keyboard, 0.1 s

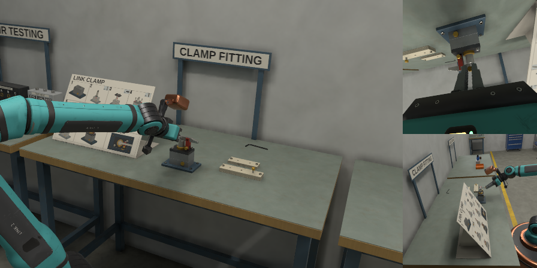R -71 492 1322, 35 55 76, -91 0 42, 10. Camera 1482, 2 34 94, 100 -5 0

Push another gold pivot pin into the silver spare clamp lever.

> x10
